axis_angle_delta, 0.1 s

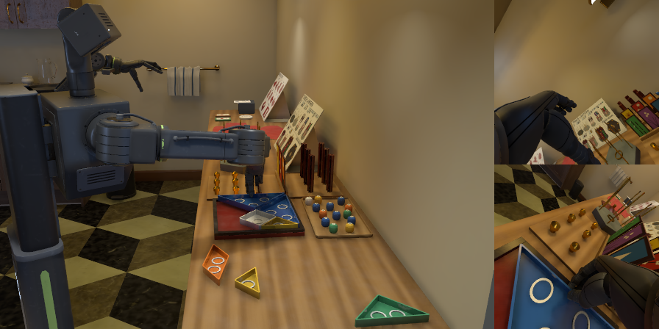R 569 9 44, -8 -18 -98, 44 87 -20, 0, tips 13 34 104, 20 44 105, 5 44 105, -9 36 47, -18 35 42. L 397 431 397, 61 -22 -76, -72 26 -64, 81, tips 13 10 103, 18 -89 104, 3 -90 105, -11 -90 102, -24 -88 86. Base. Camera -204 -1169 606, 51 80 -31, 84 -54 0

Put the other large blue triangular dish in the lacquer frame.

right position: 0.2 0.1 -0.5; rotation: -0.99 0.08 0.14 0.1; thumb: 0.5 3.2 -1.8; index: -0.4 -1.5 -0.8; middle: -0.1 -1.5 -0.8; ring: 0.0 0.0 0.0; little: 0.0 0.0 0.0
left position: 0.0 0.0 0.0
base: 0.0 0.0 0.0
